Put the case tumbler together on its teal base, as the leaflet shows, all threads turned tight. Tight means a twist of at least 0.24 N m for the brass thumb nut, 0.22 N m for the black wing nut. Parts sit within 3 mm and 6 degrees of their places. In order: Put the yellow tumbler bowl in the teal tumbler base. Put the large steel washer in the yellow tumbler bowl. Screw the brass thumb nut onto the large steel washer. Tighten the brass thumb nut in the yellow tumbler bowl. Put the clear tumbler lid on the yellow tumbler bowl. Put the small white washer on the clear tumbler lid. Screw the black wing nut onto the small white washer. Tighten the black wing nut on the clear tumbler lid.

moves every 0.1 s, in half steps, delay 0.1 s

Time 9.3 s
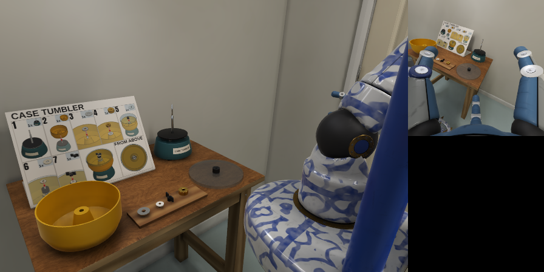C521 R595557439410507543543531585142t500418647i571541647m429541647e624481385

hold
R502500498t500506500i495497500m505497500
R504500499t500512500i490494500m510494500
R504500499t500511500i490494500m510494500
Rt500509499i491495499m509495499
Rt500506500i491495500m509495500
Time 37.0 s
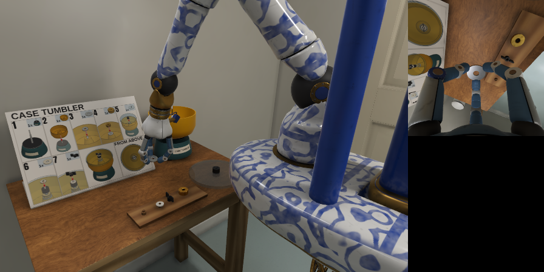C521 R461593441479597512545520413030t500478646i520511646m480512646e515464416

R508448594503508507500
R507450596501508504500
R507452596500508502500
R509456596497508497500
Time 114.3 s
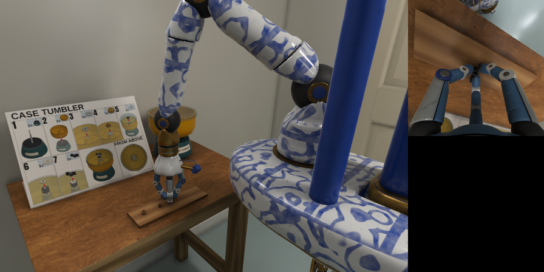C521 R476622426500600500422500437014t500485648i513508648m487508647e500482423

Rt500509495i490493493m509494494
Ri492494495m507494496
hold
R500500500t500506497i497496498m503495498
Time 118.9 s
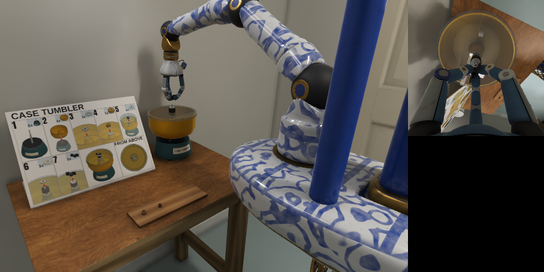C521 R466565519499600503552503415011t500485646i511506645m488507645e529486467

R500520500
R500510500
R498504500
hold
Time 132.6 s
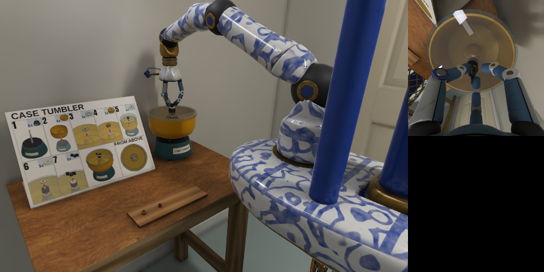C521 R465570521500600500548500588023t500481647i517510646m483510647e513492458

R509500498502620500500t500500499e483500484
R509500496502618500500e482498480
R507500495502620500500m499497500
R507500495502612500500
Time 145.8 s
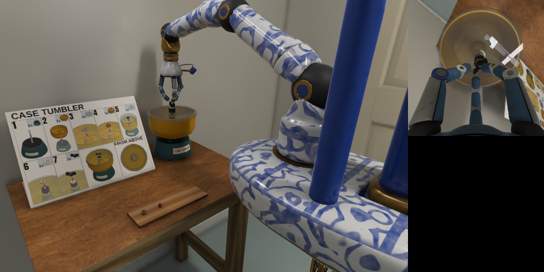C521 R466566522500600500445500417023t500481647i517510646m483510647e523489465

R500514500500430500500
R502526500500482500500
R504524499500542500500
R507514497500588500500
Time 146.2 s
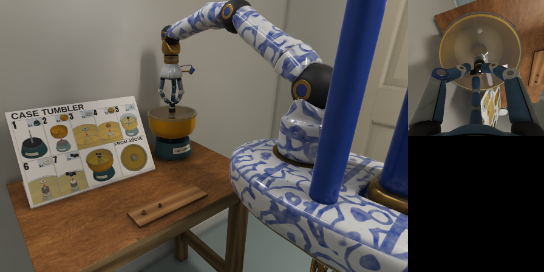C521 R466569522500600500493500400023t500481647i517510646m483510647e524490467

R508506493500610500500
R508502493502614500500
R506500493502612500500
R504500493500612500500i500502501
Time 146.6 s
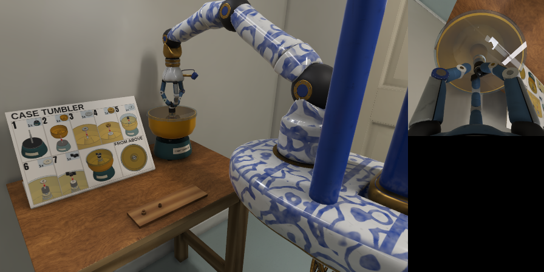C521 R468571521500600500428500431023t500481647i517508646m482510647e523488464

R502500490500614500500i499502501
R500500490500612500500
R498498489502612500500i498502500
R498498491502612500500i498502500m502499499
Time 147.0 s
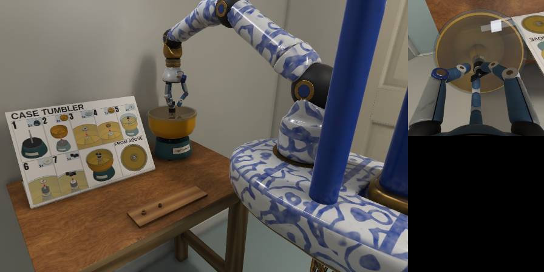C521 R468571519500600500400500507024t500481647i518509647m482511647e520486461

R495500493500612500500m502498499
R493500492500612500500
R493500494500614500500i499502500m502497499
R493498496502612500500m503497499
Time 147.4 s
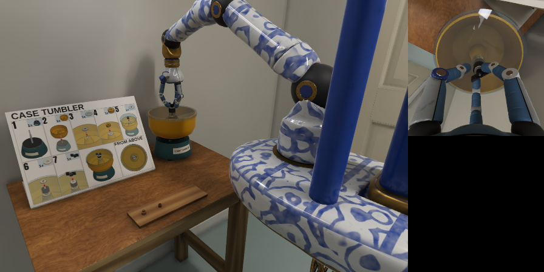C521 R467571517500600500439500579024t500481647i517510647m482511647e516486457

R492498498502612500500
R492500500502612500500i498502499m503496498
R491500502502614500500m503495498
R491500502502608500500m503494498
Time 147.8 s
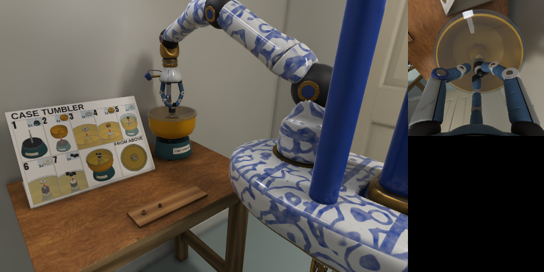C521 R465571517500600500518500598025t500481647i518509647m482512647e512488454

R493498503500590500500i497504499
R495498503500572500500m503493498
R497500503502564500500i496506500m503491498
R499500504502562500500m504490497
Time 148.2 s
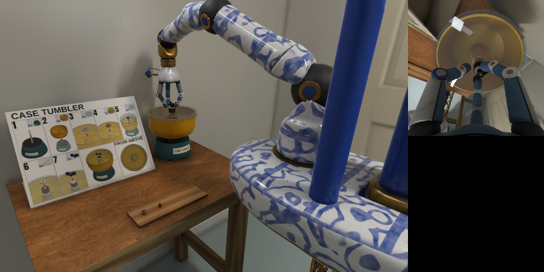C521 R464571518501600500576500565026t500480647i519506646m482515647e509491453

R499498504502562502500i495507500m504489497
R499498504502562502500m504488497
R499498504502562500500m505487497
R499500504500558500500i495510500m505486496
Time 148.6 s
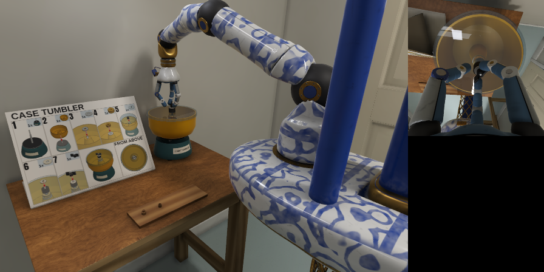C521 R463571519500600500597500525026t500480647i520504646m483516647e507492453

R500500500500538500500i494511500m505485496e491508496
Ri494513500m505484495
Ri493514500m505483495
Ri493516500m506483495
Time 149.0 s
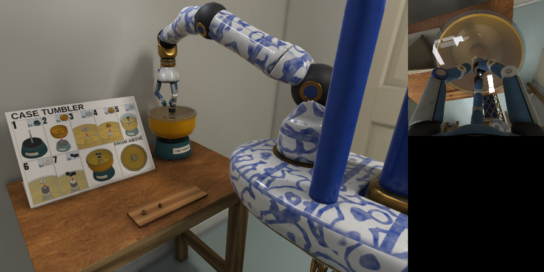C521 R463571520500600500600500498026t500480647i520502646m483517647e506494452

R500498498500496500500i492517500m506482495
R501498496500470500500i492518500m506481494
R501498494500444502500i492518500m506480494
R502494492500430502500i491518500m506480494
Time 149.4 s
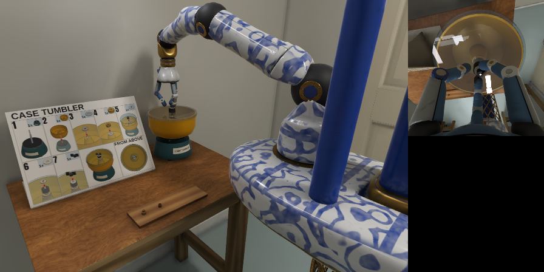C521 R463571519501600500600499508026t500480647i520504646m483515647e506494453

R502488492500426500500i490518499m506480494
R504472493500432500500i490516498m506482493
R503458495500444500500t500498499i493513497m504485493
R508454492505458503500t500492500i499515497m500490494
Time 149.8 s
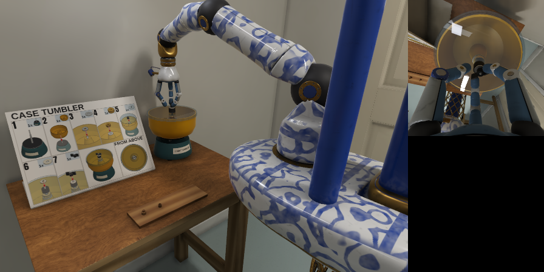C521 R464569518500600500583500556025t500480647i517515648m481506647e508490452

R515460489511472506500t500487500i507512498m492505499
R518456485514472509500t500484500i519499501m482518504
R522450484518470512500t500488500i518493502m483519505
R522448484520468513500i512493501m489516503
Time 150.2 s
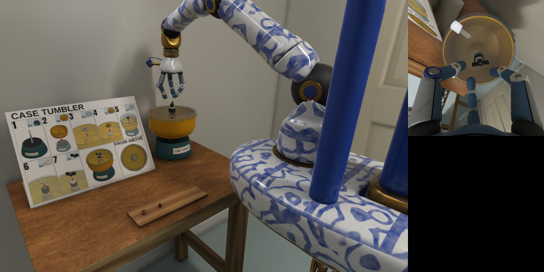C521 R466560516495600507565499576044t500468647i521528646m477503643e513479446

R522448482522466511500i506496501
R520448482523466509500i503498500
R520448482523468507500i501499500
R518454485520474504500
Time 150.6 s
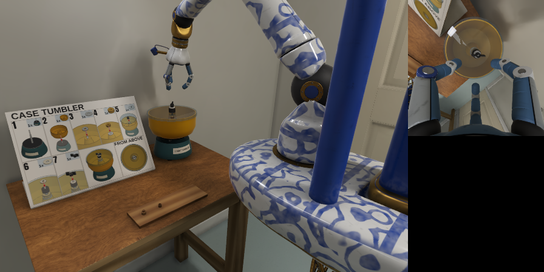C521 R470549513482596520544490589061t500461647i533520647m466519646e524464436

R514464491516480503500
R507480495510488502500
hold
R500500500
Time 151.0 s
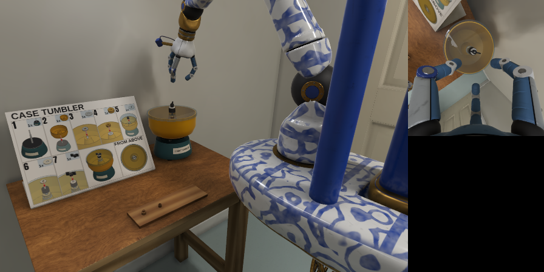C521 R473541511475593528531480593062t500461647i534520647m466519646e532457430

hold
hold
hold
hold
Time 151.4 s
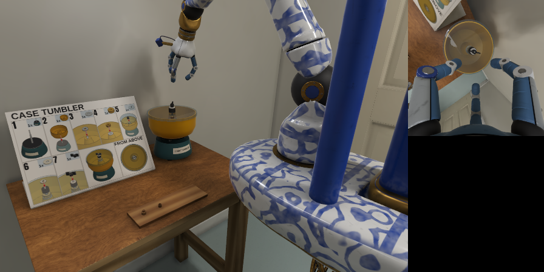C521 R473541511475593528531480593062t500461647i534520647m466519646e532457430

hold
hold
hold
hold
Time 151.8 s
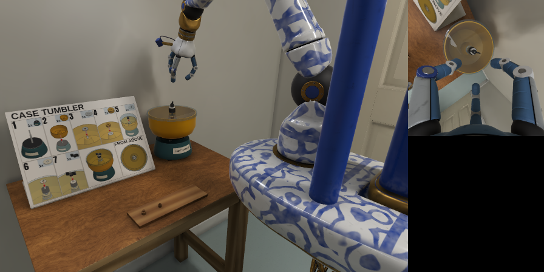C521 R473541511475593528531480593062t500461647i534520647m466519646e532457430

hold
hold
hold
hold
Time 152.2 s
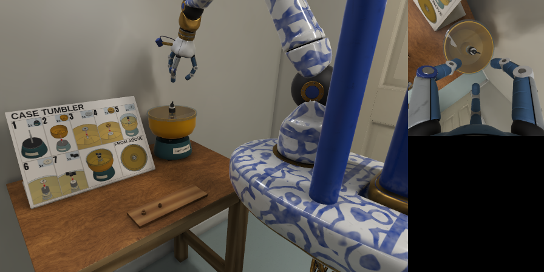C521 R473541511475593528531480593062t500461647i534520647m466519646e532457430

done
